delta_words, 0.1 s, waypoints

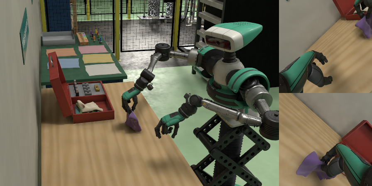R -37 840 1623, 0 100 0, -95 0 -30, 1, tips 14 30 124, 24 46 124, 6 47 125, -10 43 56, -22 42 51. L 145 812 1332, -10 100 1, 99 10 8, 49, tips 15 -15 124, 24 -79 125, 6 -79 125, -10 -40 66, -21 -39 60. Base. Camera 951, 1 41 91, 100 -2 0

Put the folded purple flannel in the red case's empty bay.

R right 3 up 9 away 31 ccw 1 close 1t505534485i493486492m498485490r499500500l501499501 L right 0 tipaway 0 close 1t500501500i500500500m500501500r500500499l500500500 B500501500
